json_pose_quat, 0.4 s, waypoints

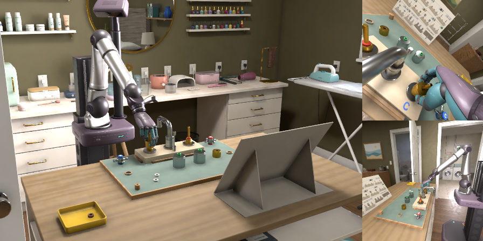R 489 106 92, 0 -1 -100, 99 15 0, 29, tips 15 25 124, 24 69 125, 7 69 125, -10 43 56, -22 41 51. Base. Camera 2002 -533 674, -85 45 -28, 47 89 1
{"arm": {"position": [0.489, 0.106, 0.092], "rotation": [0.001, 0.651, 0.759, -0.002], "gripper": 0.029, "thumb": [0.015, 0.025, 0.124], "index": [0.024, 0.069, 0.125], "middle": [0.007, 0.069, 0.125], "ring": [-0.010, 0.043, 0.056], "little": [-0.022, 0.041, 0.051]}, "base": [0.000, 0.000, 0.000]}

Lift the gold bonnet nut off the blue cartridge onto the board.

{"arm": {"position": [0.490, 0.107, 0.094], "rotation": [0.002, 0.407, 0.914, -0.002], "gripper": 0.015, "thumb": [0.019, 0.059, 0.111], "index": [0.022, 0.051, 0.120], "middle": [0.006, 0.052, 0.119], "little": [-0.021, 0.041, 0.052]}}
